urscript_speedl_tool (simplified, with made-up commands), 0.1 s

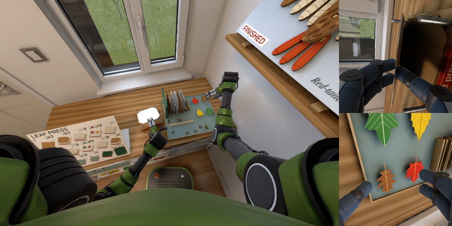R 322 689 562, -42 90 12, -89 -39 -24, 65, tips 0 -42 146, 12 41 147, -12 41 147. L -136 719 371, -37 25 90, 10 97 -23, 0, tips 0 7 145, 12 -7 146, -12 -7 146. Base. Head 1 59. Camera 1598, 0 85 52, 100 0 0

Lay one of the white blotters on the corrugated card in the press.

right: speedl(in_tool([0.000, 0.000, 0.000, 0.00, 0.00, 0.00]), a=5)
right: rq_move(123)
right: set_thumb([0.000, 0.000, 0.000])
right: set_index([0.000, 0.000, 0.000])
right: set_middle([0.000, 0.000, 0.000])
left: speedl(in_tool([-0.006, 0.006, -0.002, 0.00, 0.00, 0.00]), a=5)
left: rq_move(255)
left: set_thumb([0.000, 0.000, 0.000])
left: set_index([0.000, 0.000, 0.000])
left: set_middle([0.000, 0.000, 0.000])
set_base([0.000, 0.000, 0.00])
set_head([0.00, 0.00])
